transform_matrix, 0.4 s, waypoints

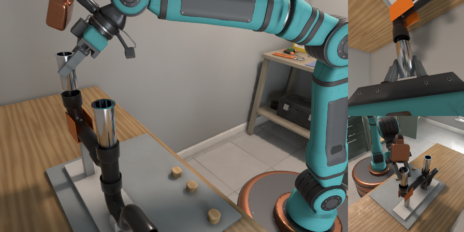R 644 -637 325, 54 -46 -70, 65 76 0, 37. Camera 985 -118 529, -74 -46 -50, -55 84 4
matrix: -0.535 0.649 0.541 0.644 0.456 0.761 -0.462 -0.637 -0.711 0.000 -0.703 0.325; gripper: 0.037

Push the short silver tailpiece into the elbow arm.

matrix: -0.535 0.650 0.540 0.645 0.456 0.760 -0.463 -0.638 -0.712 -0.001 -0.703 0.318; gripper: 0.000
